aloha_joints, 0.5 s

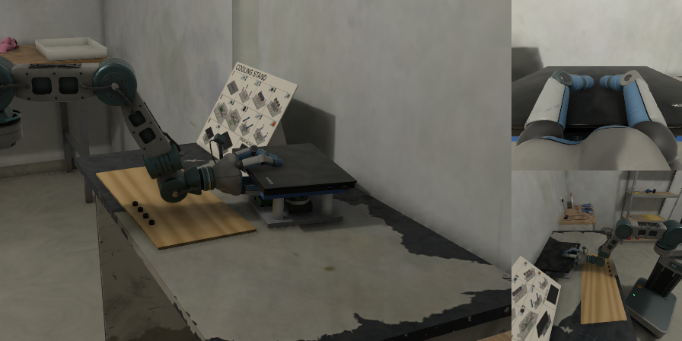R joints 42 17 83 79 -15 -77 120, 543 -651 104, 56 -82 8, -55 -45 -70, 22, tips 0 -20 156, 20 0 157, 0 21 156, -21 0 156. Torso joints 575. Base. Camera -1012 -1143 641, 90 31 -32, 33 -94 1
[0.741, 0.295, 1.449, 1.379, -0.267, -1.336, 2.100, 0.14, 0.000, -0.020, 0.156, 0.020, 0.000, 0.157, 0.000, 0.021, 0.156, -0.021, 0.000, 0.156, 0.575, 0.000, 0.000, 0.000]

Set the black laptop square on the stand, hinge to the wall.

[0.751, 0.282, 1.492, 1.333, -0.269, -1.353, 2.097, 0.05, 0.000, 0.007, 0.139, -0.024, 0.001, 0.120, -0.002, -0.021, 0.125, 0.022, 0.001, 0.124, 0.575, 0.000, 0.000, 0.000]
